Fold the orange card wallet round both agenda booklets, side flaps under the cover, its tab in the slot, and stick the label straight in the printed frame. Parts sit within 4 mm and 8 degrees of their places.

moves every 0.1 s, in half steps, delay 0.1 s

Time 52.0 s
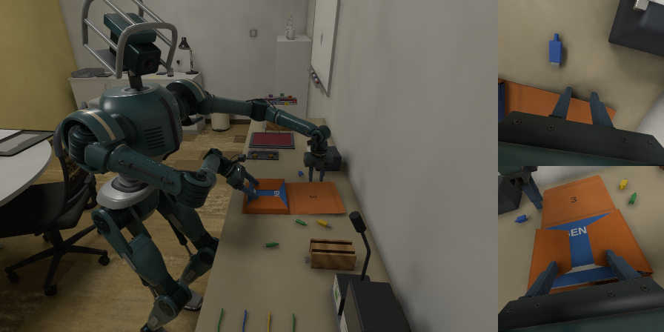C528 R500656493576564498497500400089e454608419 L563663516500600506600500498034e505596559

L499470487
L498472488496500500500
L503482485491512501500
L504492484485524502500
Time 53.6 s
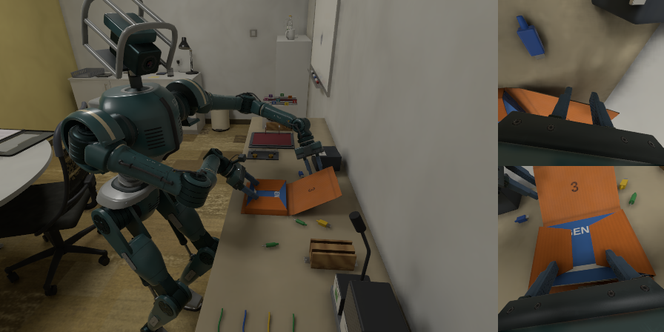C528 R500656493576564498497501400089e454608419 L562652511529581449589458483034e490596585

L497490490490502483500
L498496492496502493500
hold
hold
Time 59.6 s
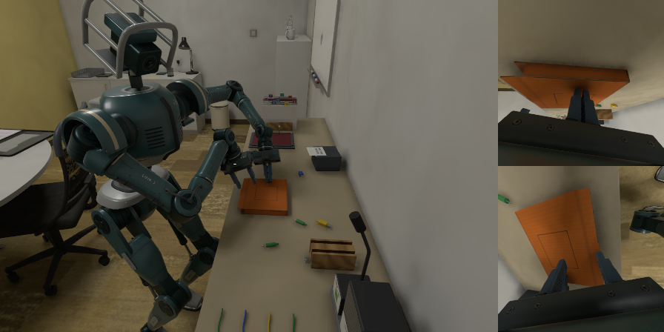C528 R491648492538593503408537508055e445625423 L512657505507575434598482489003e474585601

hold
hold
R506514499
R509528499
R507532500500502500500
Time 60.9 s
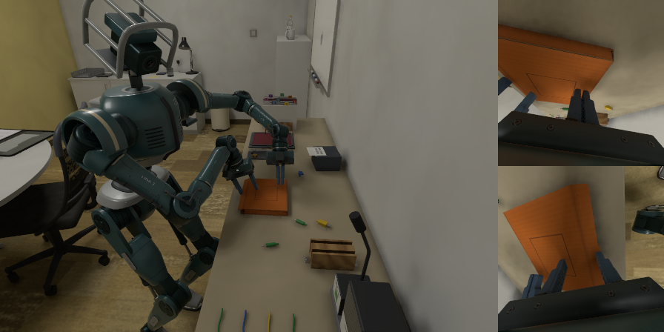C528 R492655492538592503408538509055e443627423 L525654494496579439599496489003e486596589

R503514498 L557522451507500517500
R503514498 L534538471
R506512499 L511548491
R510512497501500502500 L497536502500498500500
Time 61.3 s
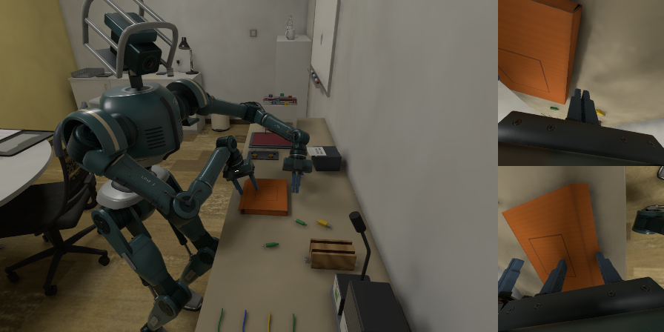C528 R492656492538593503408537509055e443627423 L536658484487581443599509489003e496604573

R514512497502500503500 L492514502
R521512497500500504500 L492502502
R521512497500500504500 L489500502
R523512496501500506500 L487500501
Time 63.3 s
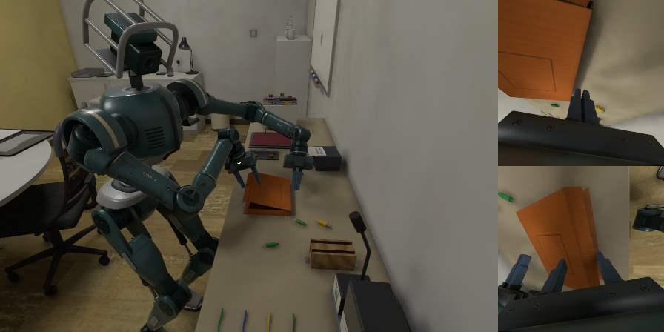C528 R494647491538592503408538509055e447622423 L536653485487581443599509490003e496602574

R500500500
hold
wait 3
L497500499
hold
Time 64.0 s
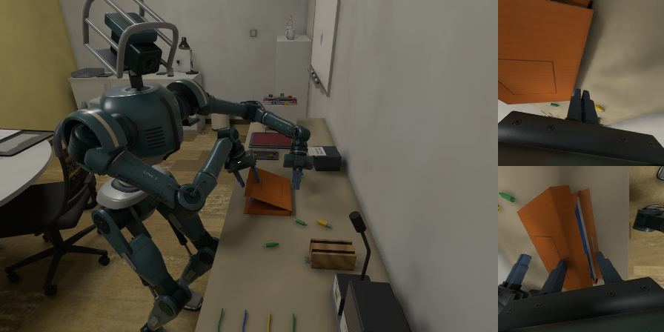C528 R494647492538593503408537509055e448620422 L536653485487581443599509490003e496602574

hold
L500500500
hold
R500502500500500500515
R509508499
R520516498499500503524
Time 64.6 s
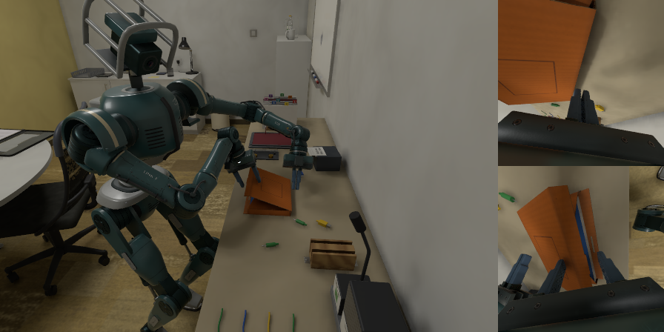C528 R494647492538593503408537509064e448620422 L536653485487581443599509490003e496602574

R526518497
R528518496499500503521 L502500499
R527520494 L508510498
R527520494499500503518 L517522497
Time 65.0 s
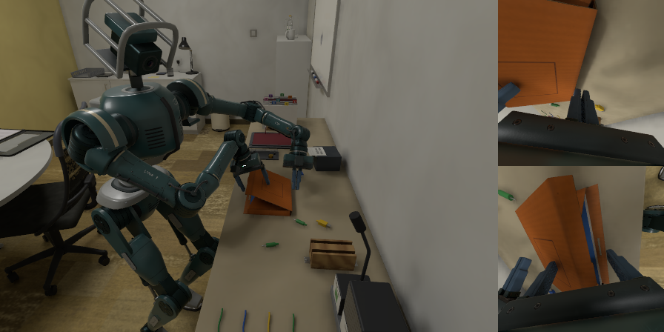C528 R500651491536593502407536509099e448620423 L537653484487581443599509490003e496602573

R525522495 L514534497
R522522499 L503534498
R513524499501502502500 L496524500
R507522500 L491510501
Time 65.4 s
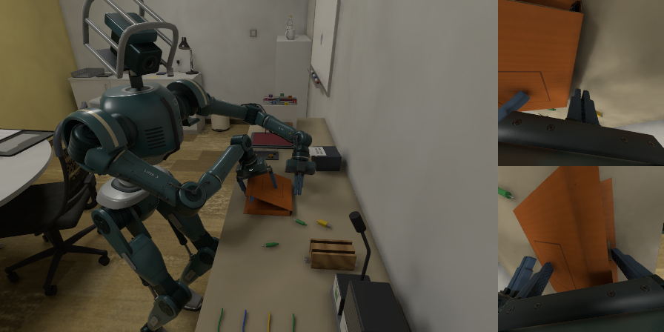C528 R504655490535594502407535509110e449620424 L538659484487581443599509490003e497605571

R502516499 L491502501
R502510499 L489500502
L492500502
L491502501
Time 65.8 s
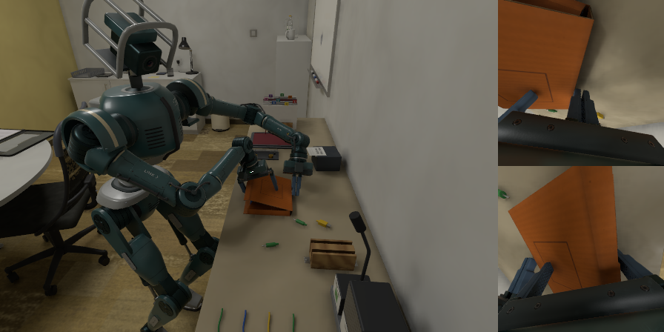C528 R505657490534594502406534509110e448620425 L536660484487581443599509490003e496605572

L494502501
L494502501
R502506499499500498500
L497502499
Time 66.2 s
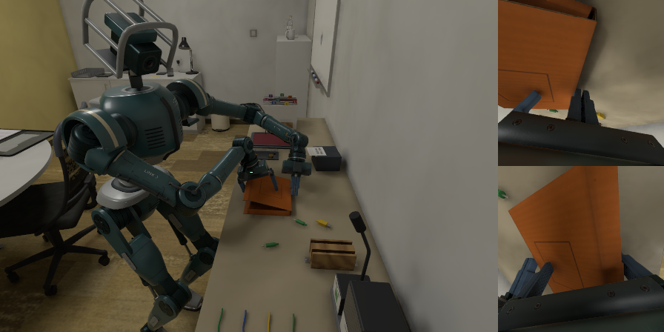C528 R505657490534594502406534509110e448620425 L535660484487581443599509490003e495605573

hold
hold
hold
L496502500
L493502500
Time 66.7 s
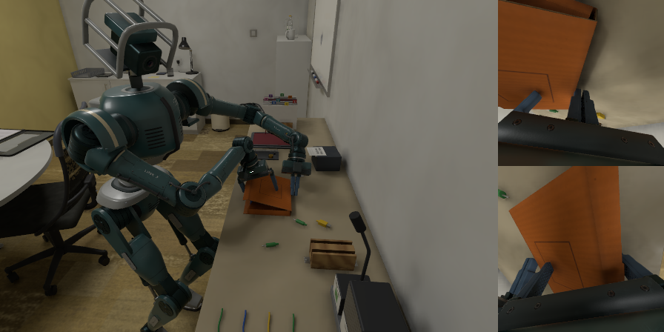C528 R505657490534594502406534509110e448620425 L535660484487581443599509490003e495605573

L491502501
L491502501
L491502501
hold
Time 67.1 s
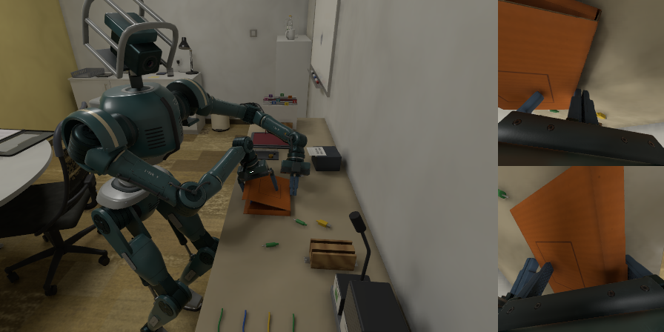C528 R505657490534594502406534509110e448620425 L534660484488581443599508491002e495604574

hold
hold
L491502501
L489502502
L488502500
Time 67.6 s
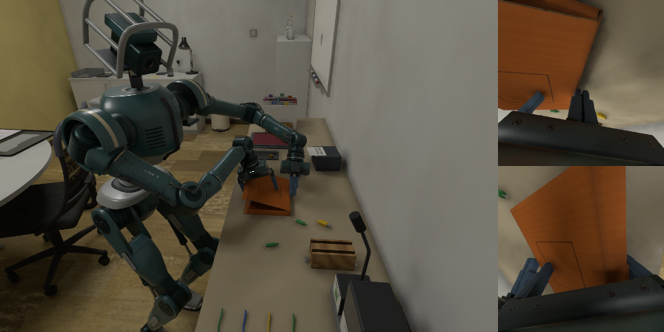C528 R505657490534594502406533509110e448620425 L534660485488581443599508491002e495604575

L488502500
hold
hold
hold
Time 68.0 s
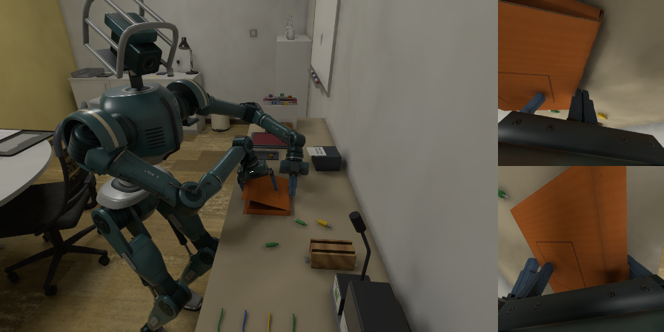C528 R505657490533594502406533509110e448620425 L533660485489581443599508491001e494604575

R505512497 L492502498501502506500
R505516497 L492502498502502511500
R506520499 L490502499501502513500
R508524498 L490502499501502513500
L487502498502502511500
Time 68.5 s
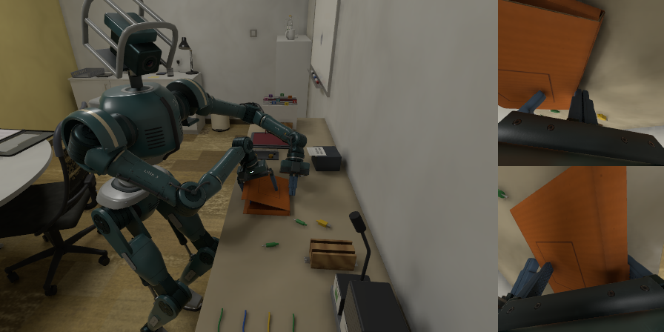C528 R505657490534594502406533509110e448620425 L533660485485581444599512491000e495604574

R510524497 L487502498501502509500
L486502499501502509500
L486502499
hold
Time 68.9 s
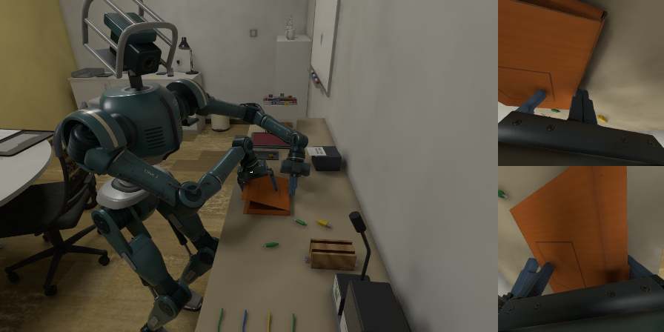C528 R505657490533594502406533509110e448620425 L533660485483581444599515492000e495605573

hold
R506516499 L495502499500502504500
R503508498 L505500501500502500500
R502502499501498497500 L524488518500502496500
R499496498500498496497 L537478541498502489500
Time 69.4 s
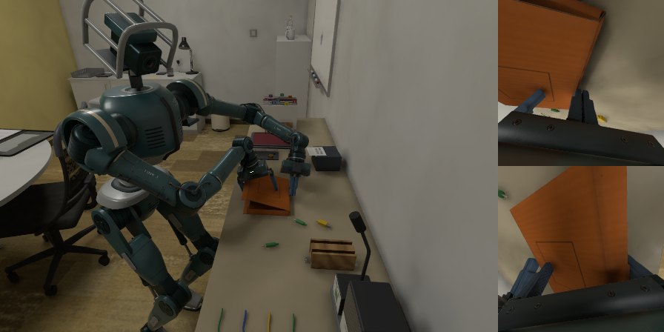C528 R504657490533594502406533509110e448620425 L534660485483581444599514491003e496604574

R493488495498500489500 L532476572498500488500
R486482492497502483490 L514484593498500489500
R482480492495500480500 L502486605499500491500
R482480492495500480488 L498488605499500491500
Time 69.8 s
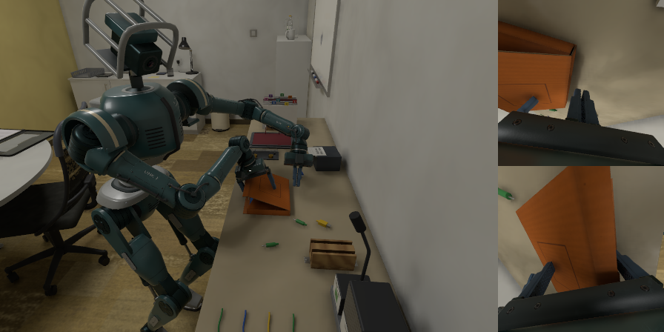C528 R503654489541591501409541509098e447621421 L539656501490582443599506491003e489598585

R485480490495500480500 L479490600499498491500
R489484488495502480486 L455494583498494492500
R499490482495502480500 L428498555495492496500
R509498479495502482488 L406504529495490499500
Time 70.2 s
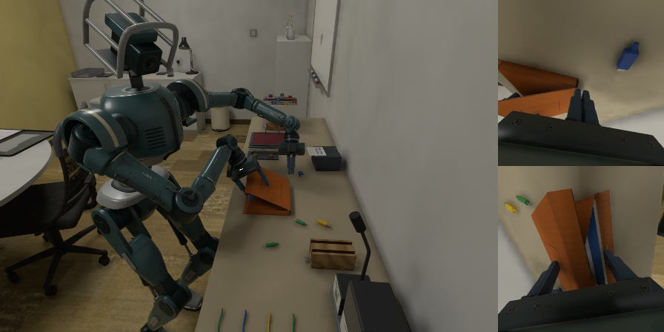C528 R500650487554584498416554507076e446622417 L533653520497581442600500494003e477586599

R516502479496504484500 L397508513496488500500
R515502482496504484493 L397508509496488500500
R509502488 L394508508494488501500
L396508507494488501500e453440515
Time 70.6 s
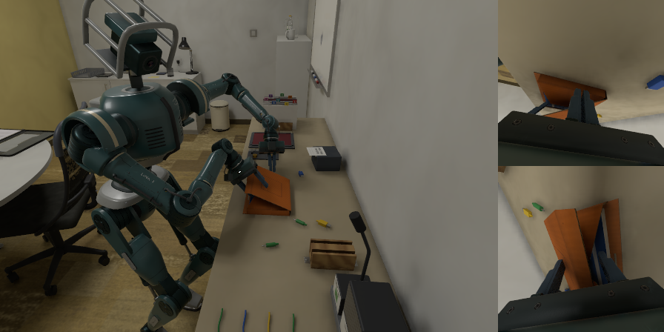C528 R502650484563578495423563507060e446622415 L514654523501580439600499501003e468575604

L401508504494488501500
R500500500 L407510495496490500500
L437516479498492501500
L468520461
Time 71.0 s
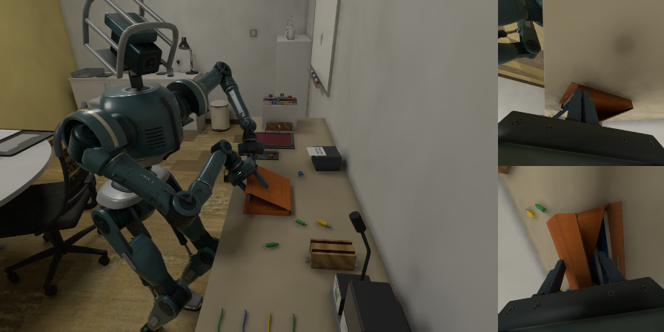C528 R503650483564577494424564507060e445622414 L493656524507577437600500510003e460563606

L491520452498500501500
L500518456
L503510473
L503504489
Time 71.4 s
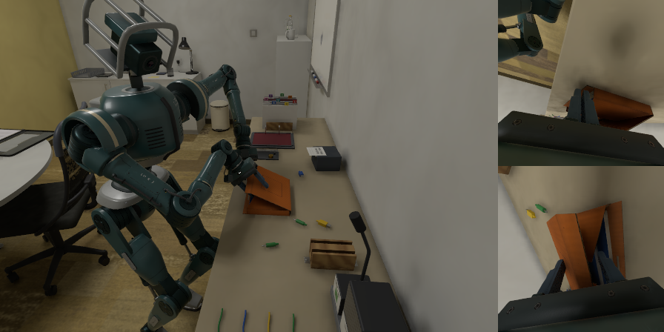C528 R503650483564577494424564507060e445622414 L489660515507577436599500511003e467570604

hold
hold
hold
R500504500 L503504498
R500508500 L504510495
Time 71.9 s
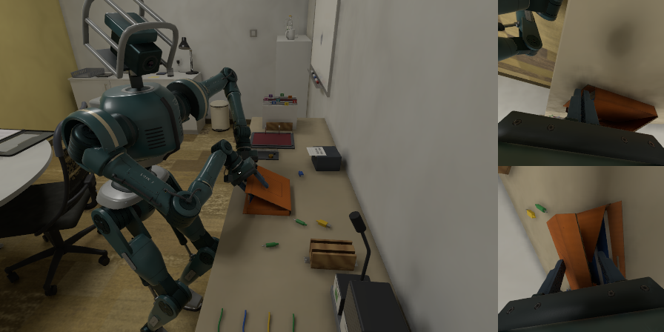C528 R503650483564577494424564507060e445622414 L489660514507577436599500511003e468571604

R500510500 L506514494
R499508498 L504514495
R499508498 L502514499
R500510500 L502518499
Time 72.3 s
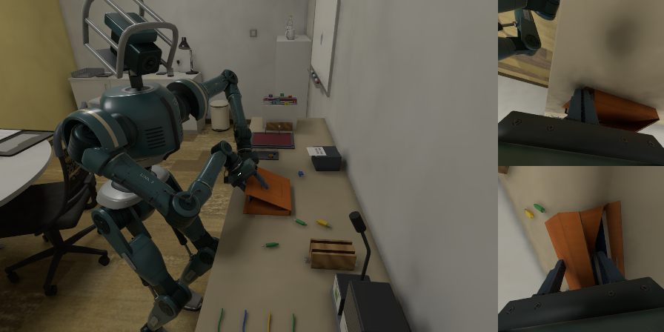C528 R502651483564576494424565507060e445622414 L490662513508576436599500511003e468573604

R499510498
R497510499
R496510498 L502518499
R495510496
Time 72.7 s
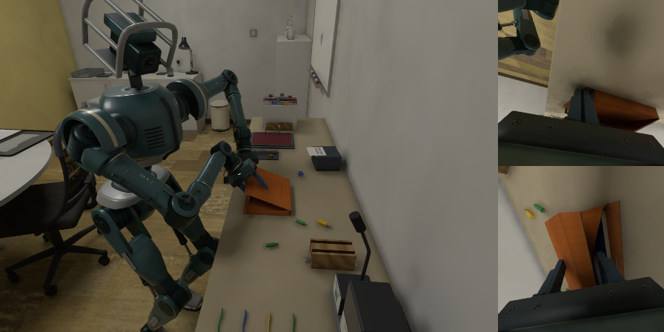C528 R502651483565576494424565507059e445622414 L490662513508576436599499511003e468573604

R495510496
hold
R496510498
hold
R496510498
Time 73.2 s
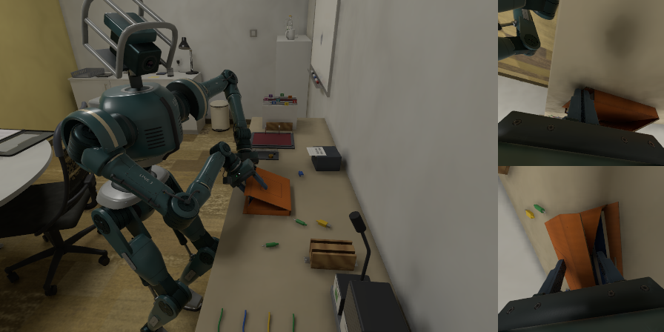C528 R502651483565576495424565507059e445623414 L490662513508576436599499511003e468573604

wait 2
R499500498
R497492502 L502516499
R481490520502498503500 L500506500
R467496539506496506504e506502522 L498494504
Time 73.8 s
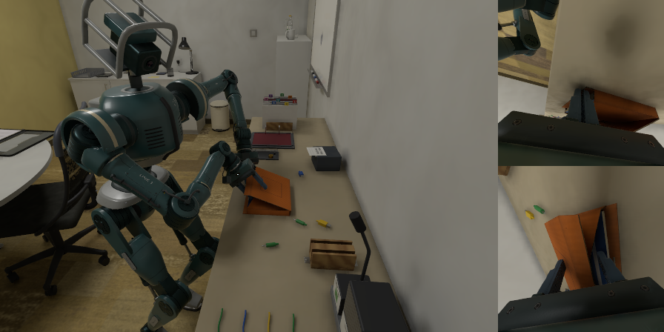C528 R501651483564577494424564507060e445622414 L490662513508576436599499511003e468573604

R476502551505496509500 L496490521501504502500
R496504553504496507517 L497492539500508500500
R512506549506496506500 L505500548502512499500
R519508545506496506517 L512502546500516500500
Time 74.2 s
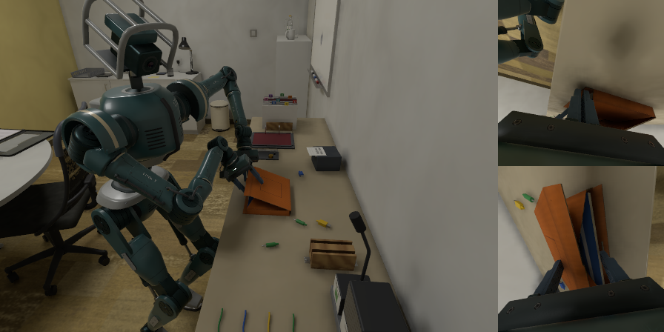C528 R497650492561579498421561507073e446623420 L489661517505577436600500509003e467568604

R521514536503498505500 L527502526500520500500
R518520527502498503509 L540502505497520499500
R511524515 L543504491500516500500
R506524506 L539504487500510500500
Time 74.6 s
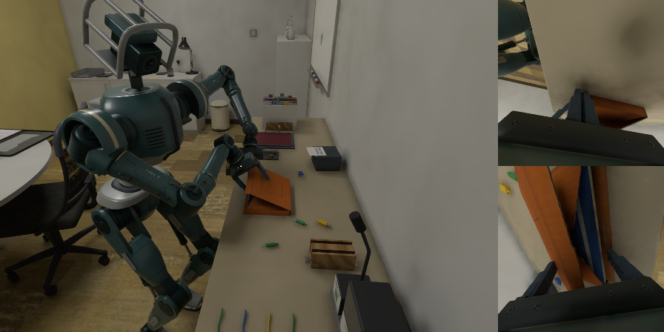C528 R501653500558582501419558507096e447622427 L495661523497577436600500496003e465569605

R504522502 L524504486500506500500
R505522501 L511502487
L504502486
L500502488
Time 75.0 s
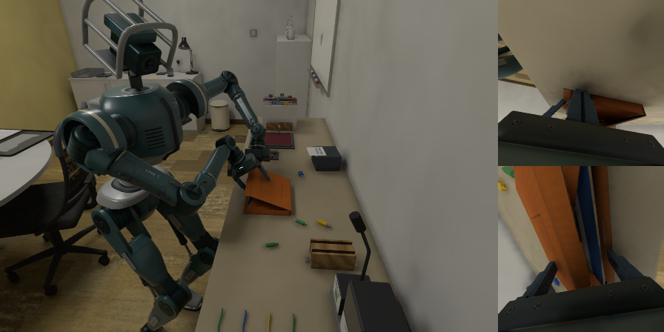C528 R501654500557582501418557506094e447622428 L500662520494577436600500491003e468575604

L499502491
L499500491
hold
L500502493
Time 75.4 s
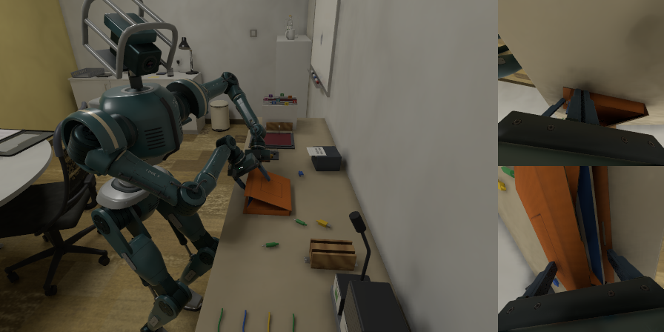C528 R501654500556583501418556506094e447622428 L500661518494577436600500491003e469576604

hold
hold
hold
hold
